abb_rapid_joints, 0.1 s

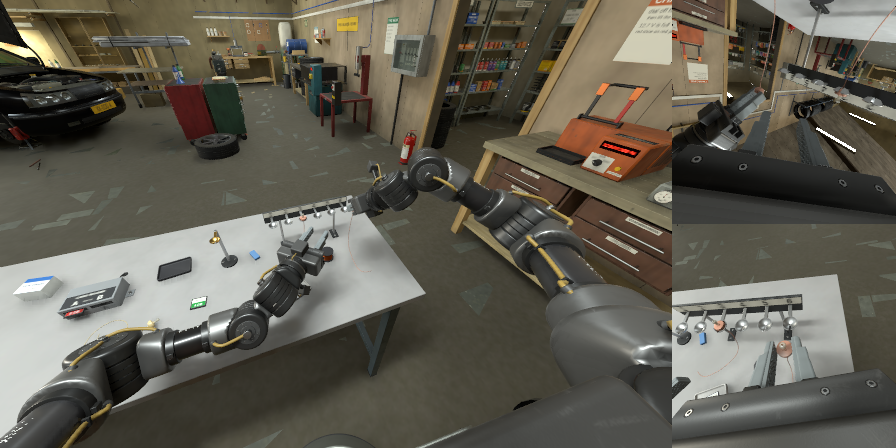R joints 71 41 -58 104 -70 -38 117, 670 -226 209, 71 21 -67, 29 -96 0, 21. L joints 52 15 -89 103 37 -38 40, 596 -92 191, 80 -60 0, 60 80 0, 36. Torso joints 779. Base. Camera 133 -22 624, 74 -20 -65, -26 -97 0
T_ROB_R: MoveAbsJ [71.2,40.8,-57.6,104.5,-70.3,-38.3,116.6], vmax, fine, tool0;
T_ROB_R: g_MoveTo 20.9;
T_ROB_L: MoveAbsJ [52.3,14.5,-89.3,102.7,37.4,-37.5,39.5], vmax, fine, tool0;
T_ROB_L: g_MoveTo 35.9;
Set_torso [778.6];
Set_base [0.0,0.0,0.0];

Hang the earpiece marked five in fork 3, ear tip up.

T_ROB_R: MoveAbsJ [70.5,39.8,-57.9,102.2,-68.3,-39.3,114.6], vmax, fine, tool0;
T_ROB_R: g_MoveTo 18.3;
